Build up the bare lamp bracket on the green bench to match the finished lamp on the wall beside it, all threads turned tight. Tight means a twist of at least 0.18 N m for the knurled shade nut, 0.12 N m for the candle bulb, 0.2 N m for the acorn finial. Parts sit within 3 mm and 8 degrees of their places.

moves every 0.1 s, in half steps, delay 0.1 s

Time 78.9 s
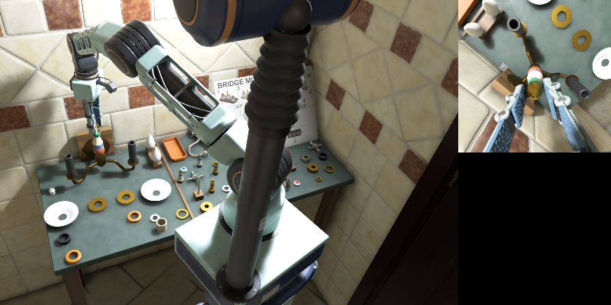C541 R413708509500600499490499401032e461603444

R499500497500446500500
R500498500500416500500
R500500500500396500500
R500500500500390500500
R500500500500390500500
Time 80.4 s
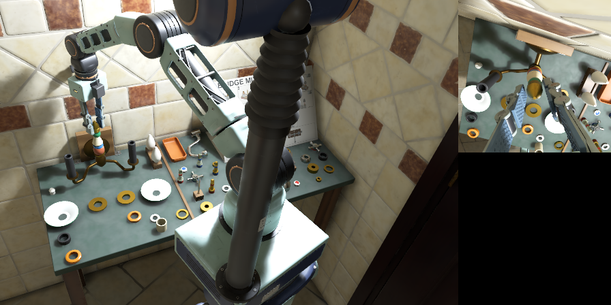C541 R413708508500600499535500594032e475600459

R500500500500386500500
R500500500500388500500
R500500500499388502500
R500500500499388502500
R500500500500388500500
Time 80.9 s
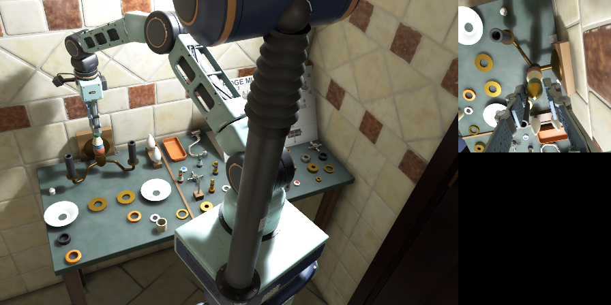C541 R413708508500600499436501577032e480602465

R500500500500392500500
R500500500500406500500
R502502501502426501487
R498500499502456501500
R498500499500486500500
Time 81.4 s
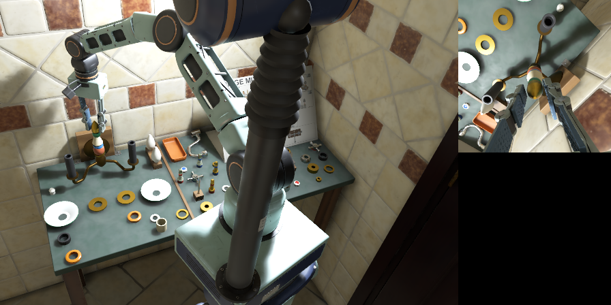C541 R413708508500600500401500512025e483603468

R500500500500524500500
R500500500500556500500
R500500500500584500494
R500500500500604500500
R500500500500612500500
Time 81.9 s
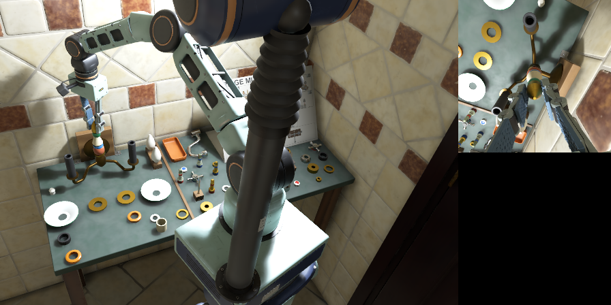C541 R413708508500600499422500563025e480602465

R500500500498612499500
R500500500498612499500
R500500500500612500500
R500500500500612500500
R500500500500614500500
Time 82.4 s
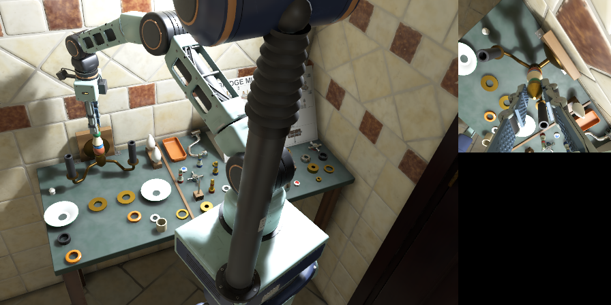C541 R413708508500600499517501599025e476600460

R500500500499612497500
R500500500498612499500
R500500500500612500500
R500500500500612500500
R500500500500612500500
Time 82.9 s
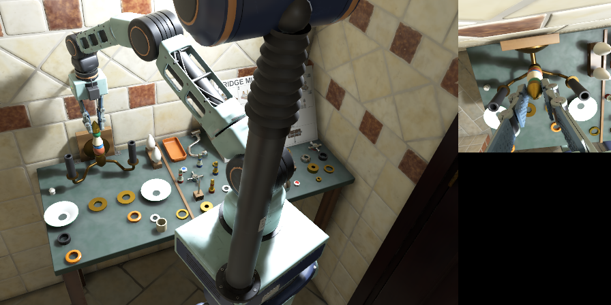C541 R413708508500600499594501535025e471600454

R500500500500614500500
R500500500500612500500
R500500500500612500500
R500500500500612500500
R500500500498612499500
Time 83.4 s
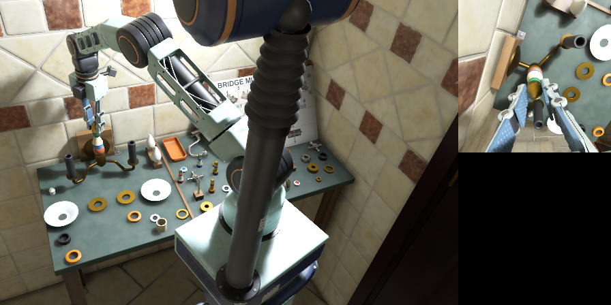C541 R413709508499600499576500436025e466601449

R500500500499612497500
R500500500501610498500
R500500500501596498500
R500500500500572500500
R500500500500540500500
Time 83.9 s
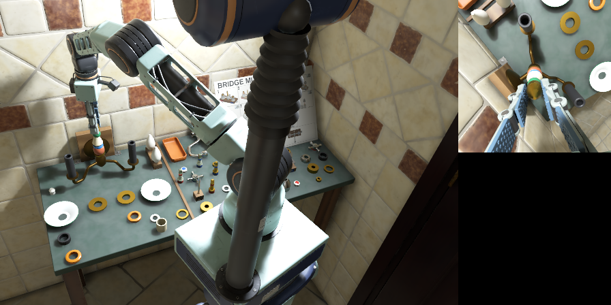C541 R413709508500600499497499400025e461603444

R500500500500514500500
hold
hold
R500500500500502500510
R500500500500500500507
R500500500500476500500
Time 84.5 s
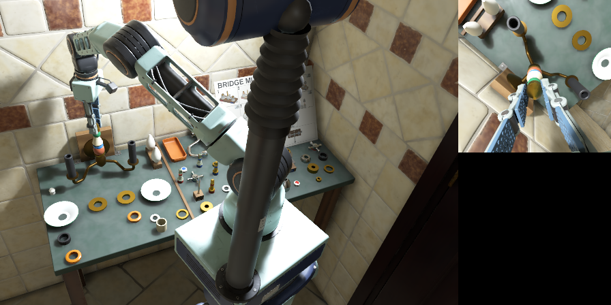C541 R413709508500600499490499401028e461603444

R500500500500446500500
R500500500500416500500
R502500501500396500500
R502500501500388500500
R500500500500388500500
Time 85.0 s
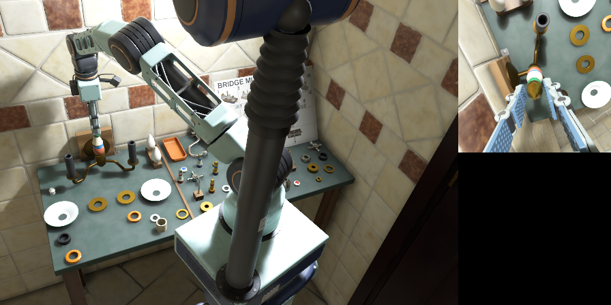C541 R413709508500600499554499416032e465601448

R498500499500388500500
R500500500500388500500
R500500500499388502500
R500500500499388502500
R500500500500386500500
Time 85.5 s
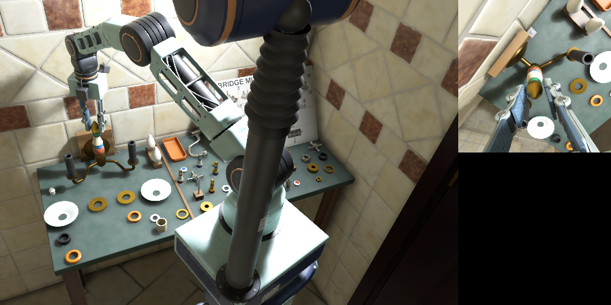C541 R413709508500600499600500506032e470600453

R500500500500388500500
R500500500500388500500
R502500501500388500500
R500500500500388500500
R500500500500390500500
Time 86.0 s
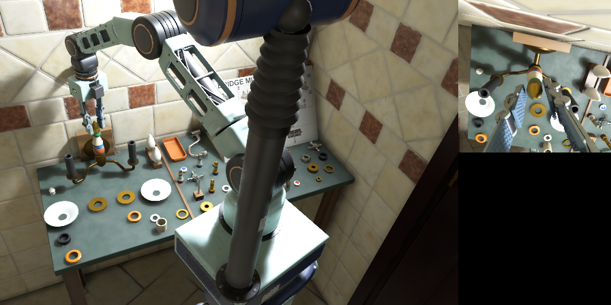C541 R413709508500600499545500589032e475600459

R500500500500388500500
R501500498500386500500
R500500500500388500500
R500500500500388500500
R500500500499386502500
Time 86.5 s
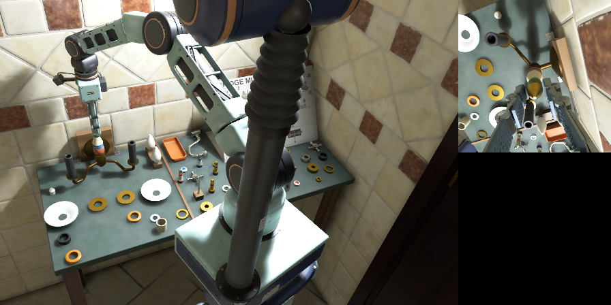C541 R413709508501600499445501583032e479602464

R500500500499390502500
R500500500500406500500
R500500500500428500487
R498500499500456500500
hold
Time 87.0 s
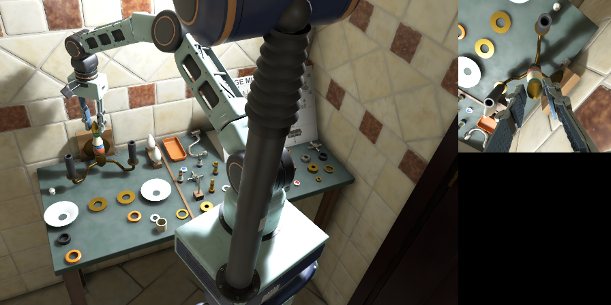C541 R413708508500600499401501514028e483604468

R500500500500522500500
R500500500500556500500
R500500500500586500500
R500500500500604500500
R500500500500612500500
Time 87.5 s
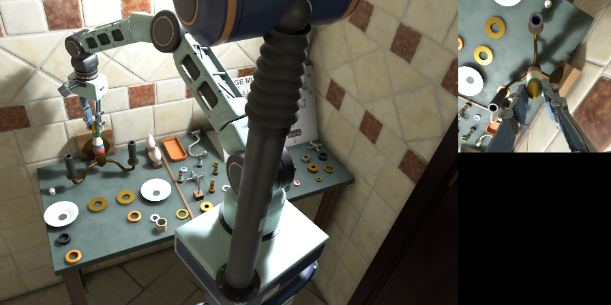C541 R413709508500600499417501555024e480602465

R500500500500612500500
R500500500500612500500
R500500500501614498500e486496485
R500500500499612497500
R500500500498614499500
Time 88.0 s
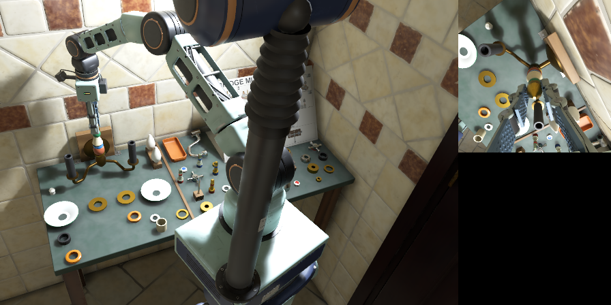C541 R413709508500600499506500600024e476601461

R500500500500612500500
R500500500500612500500
R500500500500612500500
R500500500500614500500
R500500500500614500500
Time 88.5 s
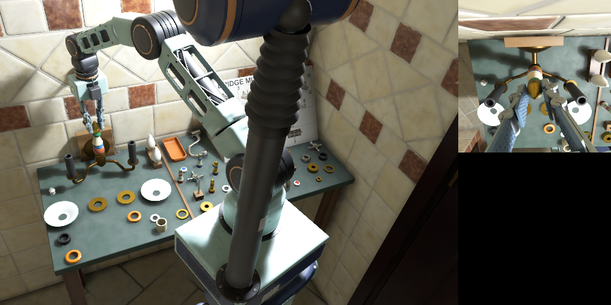C541 R413709508500600499590501544024e471600455

R500502500500612500500
R500502500500614500500
R500502500498610499500
R500502500498612499500
R500502500501614498500
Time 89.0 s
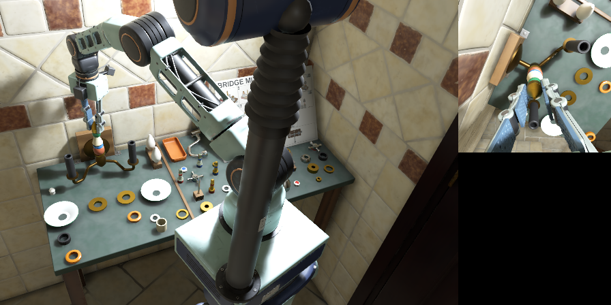C541 R413709508499600499583500444024e466601450

R500502500501612498500
R500502500501610498500
R500502500500594500500
R500500500500572500500
R500500500500540500500
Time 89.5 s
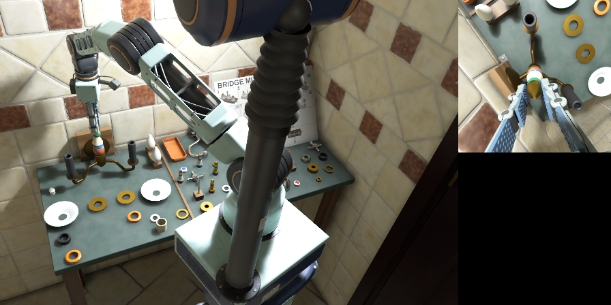C541 R413709508500600499502500400024e462602445

hold
hold
R500500500498504499510
R500500500498500499507
R502502501500476500500
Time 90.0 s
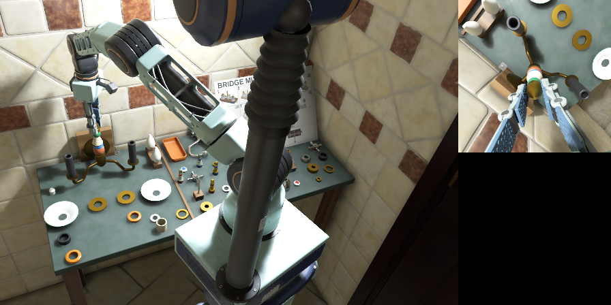C541 R413709508500600499489499401031e462603445

R502500501502446501500
R500500500500416500500
R500500500500398500500
R500500500500388500500
R500498500500386500500
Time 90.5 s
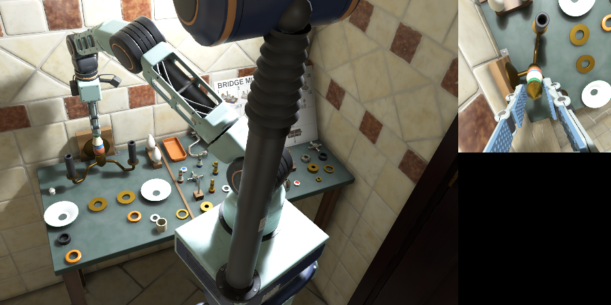C541 R413709508500600499554499416031e465601449

R500498500500388500500
R500500500500388500500
R500500500500388500500
R500500500499388502500
R500500500499388502500
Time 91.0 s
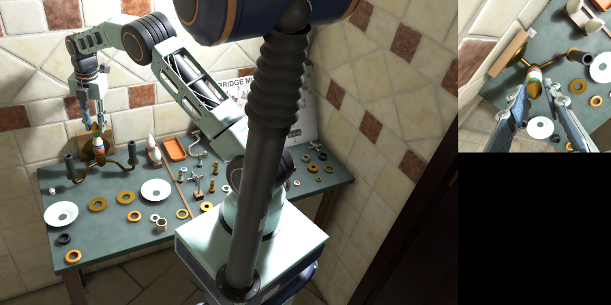C541 R413709508500600499600500505031e470600454

R500500500500388500500
R500500500500388500500
R500500500500388500500
R500500500500386500500
R500502500500386500500
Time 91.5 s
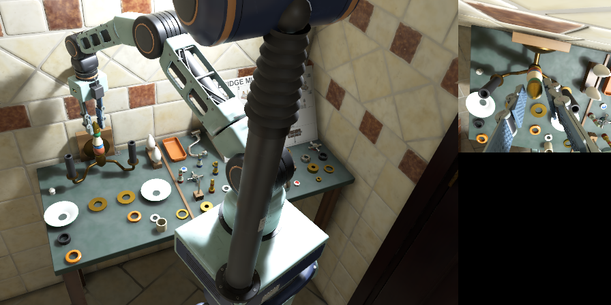C541 R413709508500600499545501589031e475600459

R500502500500388500500
R500500500500386500500
R500498500499388502500
R500500500499388502500
R500500500500388500500
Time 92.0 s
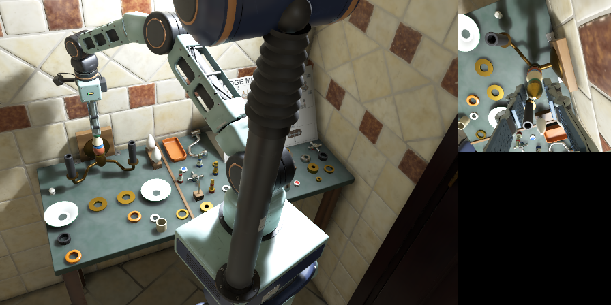C541 R413709508500600499445501583031e480602465

R500500500502390501500
R500500500502406501500
R502500501500426500487
R500500500500456500500
R500500500500486500500
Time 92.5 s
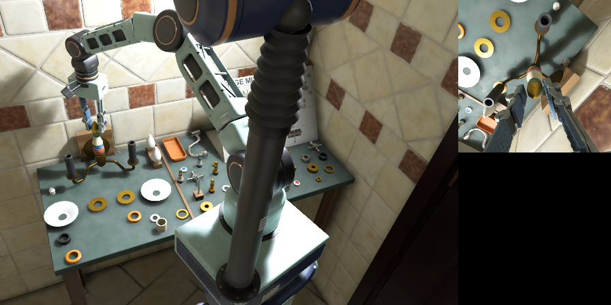C541 R413709508500600499401500514028e483604469

R501500498500522500500
R501500498500556500500
R501500498500584500500
R501500498498604499500
R499500497498610499500
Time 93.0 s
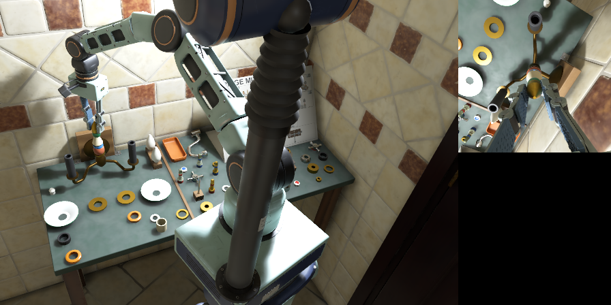C541 R413709508500600499416500555024e481602466

R498500499498612499500
R498500499500612500500
R500500500501614498500
R500500500500612500500
R500500500500614500500
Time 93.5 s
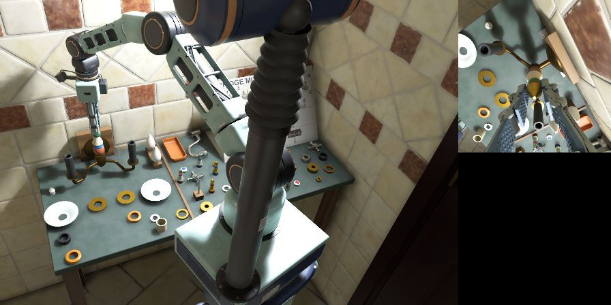C541 R413709508500600499506501600024e476600460

R500500500498612499500
R500500500498614499500
R500500500500612500500
R499500502500614500500
R499500502500614500500
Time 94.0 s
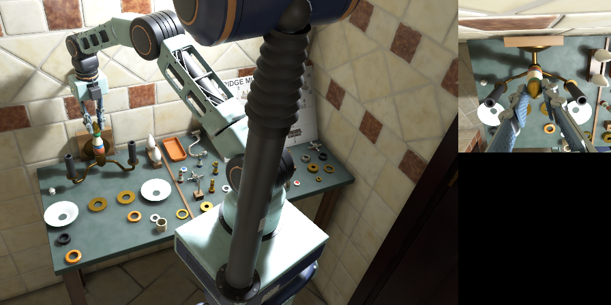C541 R413709508500600499589501545024e471600455

R499500502501612498500
R500502500501612498500
R502502501500612500500
R502500501500614500500
R502500501501612498500
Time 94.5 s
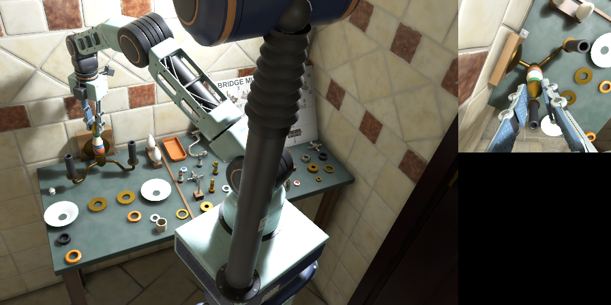C541 R413709508500600499583500444024e466601449

R502500501501612498500
R502500501500610500500
R502500501498596499500
R502500501499572497500
R502500501501540498500
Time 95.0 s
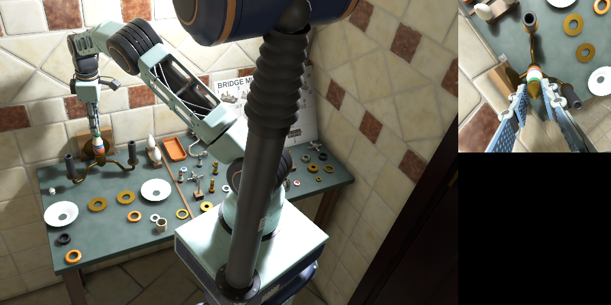C541 R413709508500600499502499400024e461603445

hold
R503500499500502500500
hold
R503500499500500500510
R502500501500502500508
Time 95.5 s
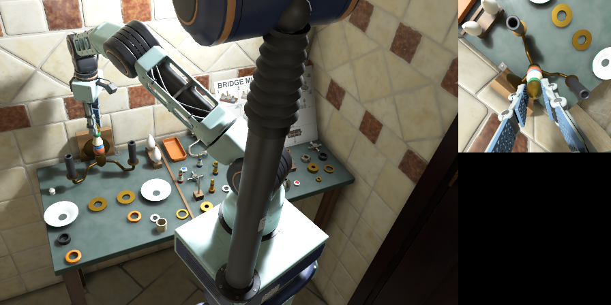C541 R413709508500600499490499401025e461603444

R500500500500498500500
R498502499500474500500
R498500499500444500500
R500500500500416500500
R500500500500398500500
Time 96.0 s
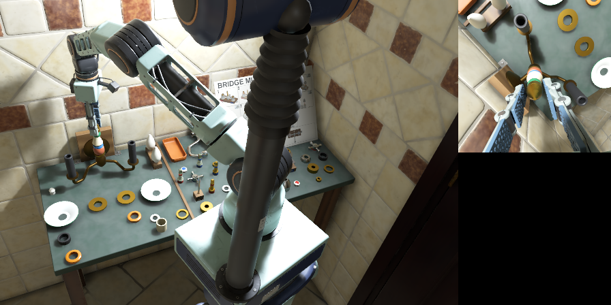C541 R413709508500600499517499401032e463602446

R500500500500390500500
R500498500500386500500
R500500500500386500500
R500500500500388500500
R500500500499388502500
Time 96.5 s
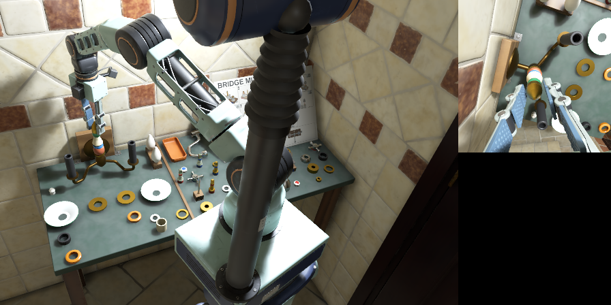C541 R413709508501600499593499464032e467601451

R500500500499388502500
R500500500500390500500
R500500500500388500500
R500500500500388500500
R500500500500386500500
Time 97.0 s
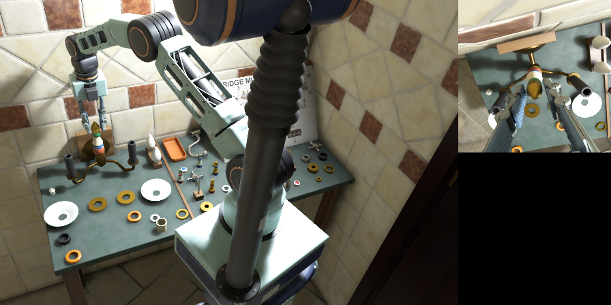C541 R413709508500600499577500564032e473600457

R499500497500388500500
R500500500500388500500
R502500501500388500500
R500500500499388502500
R500502500500388500500
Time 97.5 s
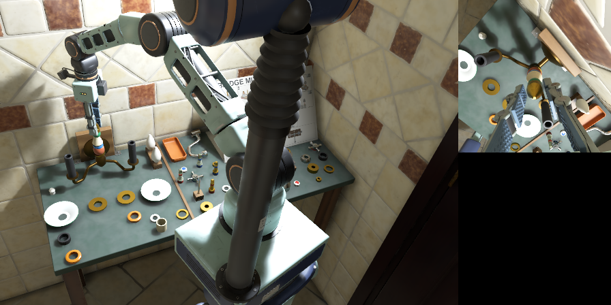C541 R413709508500600499483501599032e478601462

R500500500500388500500
R500500500500388500500
R500500500500390500500
R500500500500406500500
R500500500499426502486
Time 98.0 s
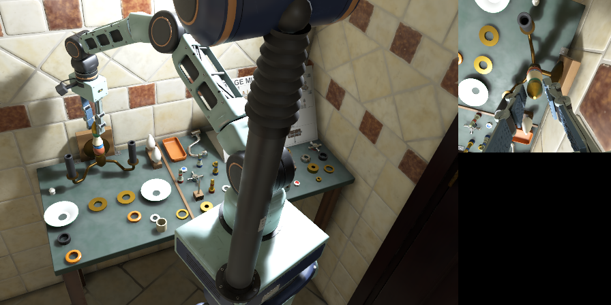C541 R413709508501600499407501537032e482603467

R500500500499456502500
R500500500500486500500
R500500500500522500500
R500500500500556500500
R500500500500584500500
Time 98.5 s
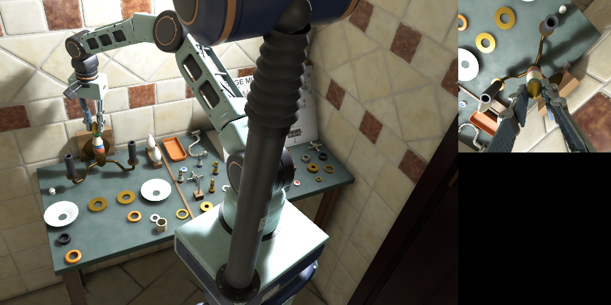C541 R413709508500600499403500523024e482603467

R500500500500604500500
R500500500501612498500
R500500500501610498500
R500500500498612499500
R500500500498614499500
